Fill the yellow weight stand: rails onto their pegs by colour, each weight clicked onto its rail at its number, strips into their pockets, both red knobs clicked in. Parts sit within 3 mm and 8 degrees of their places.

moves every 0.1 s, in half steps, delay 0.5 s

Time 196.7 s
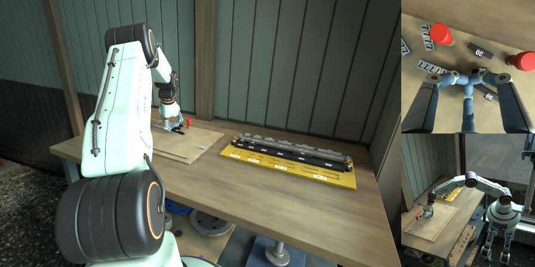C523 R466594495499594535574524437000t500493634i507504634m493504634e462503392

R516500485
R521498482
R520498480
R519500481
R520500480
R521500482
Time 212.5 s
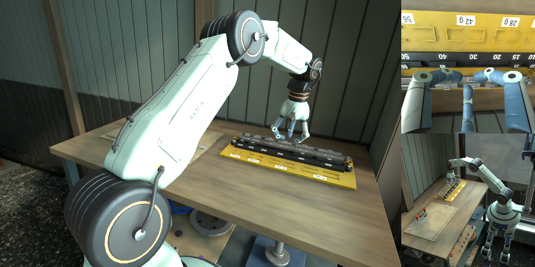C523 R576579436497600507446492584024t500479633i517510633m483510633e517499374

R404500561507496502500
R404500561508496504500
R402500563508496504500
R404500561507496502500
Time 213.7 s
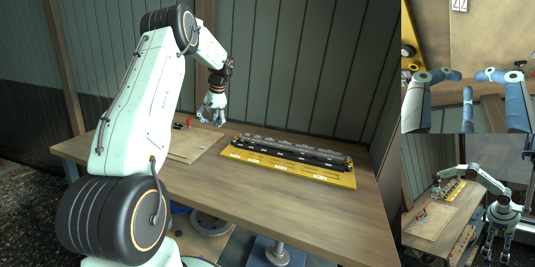C523 R510580477490597522441476577026t500479633i518511633m482510633e485495385

R429526545507498502500
R454532529
R478532514504500502500
R492522506
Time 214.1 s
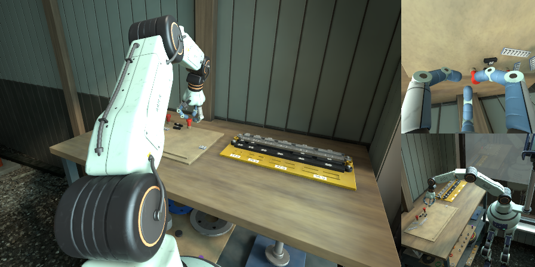C523 R488580491488595527439471573026t500479633i518511633m482510633e477500390

hold
hold
hold
hold
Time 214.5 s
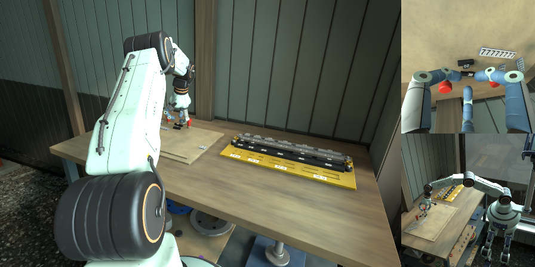C523 R474586499486594530438468572026t500479633i518511633m482510633e471507396

R502502503t500506500i495497500m505498500
R502502506
R503502508m505498500
R503504508t500504500i495497500m505497500
R503504508t500504500i495497500m504497500
R502502509t500504500i495497500m504497500
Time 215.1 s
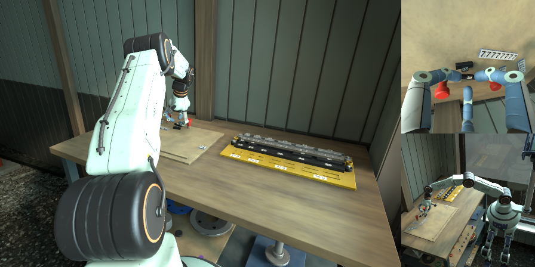C523 R474587499486594531438467571026t500479633i518511633m482510633e471508396

R502504509t500504500i495497500m505497500
R503506508t500505500i495497500m505497500
R502512506t500505500i495497500m505497500
R501518502t500505499i496498499m504498499
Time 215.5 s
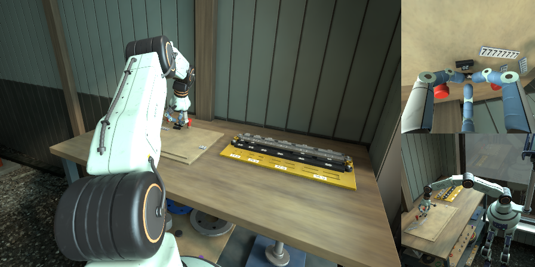C523 R474588501486594531438467571014t500485633i513508633m487508633e472510397

R500520500t500502499i497498498
R500520500t500503497i495497496m505497496
R500514500
Rt500503498
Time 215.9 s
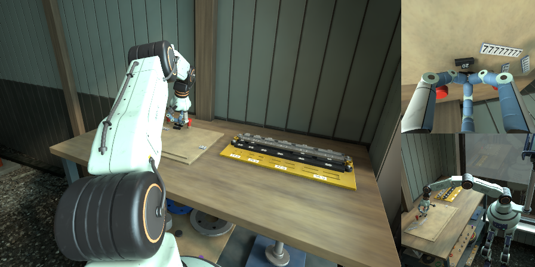C523 R475589503486594531438467571002t500490633i507504633m492504633e472513399

R500502500498500501500
hold
hold
R496500488t500504498i493497496m506496496
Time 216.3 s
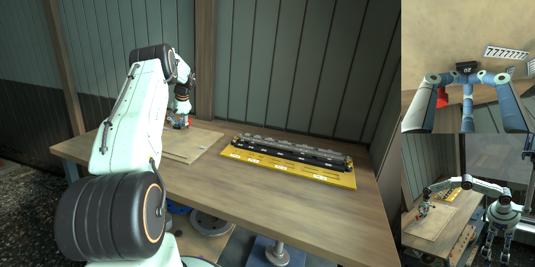C523 R475592503486594531438467571000t500492633i507504634m493504634e473515400

R491500477t500507496i490495493m509495493
R489500471t500508495i489494491m511494492
R490498473t500505497i492495494m508495495
R490498473t500503498i494497496m505497496
